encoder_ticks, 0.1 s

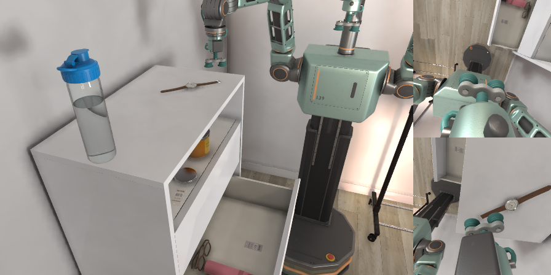R joints 166 3 -26 84 -23 -81 -36, 492 -400 1417, 1 0 -100, 53 -85 1, 40. L joints 164 4 56 75 -61 -108 114, 318 -10 1527, 0 0 -100, 0 -100 0, 40. Torso joints 786. Camera 1447 13 1794, -76 -36 -54, -41 91 -3
3939,2082,1748,3008,1791,1131,1635,40,3913,2096,2680,2901,1356,819,3341,40,786

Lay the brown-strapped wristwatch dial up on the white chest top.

done
